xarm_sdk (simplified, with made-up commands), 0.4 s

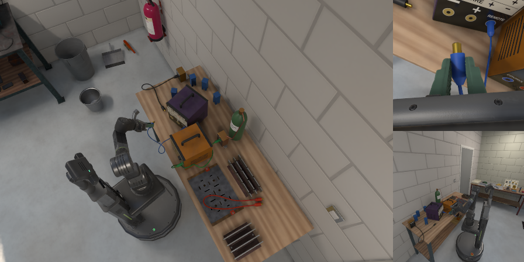R 336 190 178, 70 -14 -70, 21 -90 38, 18. Base. Camera 32 -669 1793, 28 35 -90, 75 -66 -2
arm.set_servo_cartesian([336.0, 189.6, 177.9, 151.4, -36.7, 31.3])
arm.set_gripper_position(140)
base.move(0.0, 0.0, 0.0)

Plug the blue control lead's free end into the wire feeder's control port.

arm.set_servo_cartesian([314.9, 117.2, 142.6, 134.4, -38.1, 25.9])
arm.set_gripper_position(3)
base.move(0.1, 0.0, 0.0)
